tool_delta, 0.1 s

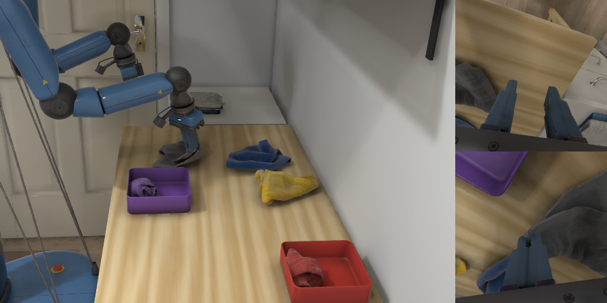R -83 712 1534, 16 97 19, -79 1 61, 4. L -281 666 1789, 22 98 3, -22 2 98, 37. Base. Camera 1590, 1 43 90, 100 -3 0

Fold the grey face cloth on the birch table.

R498495501490498487501 L501476505500502488500 B500500500
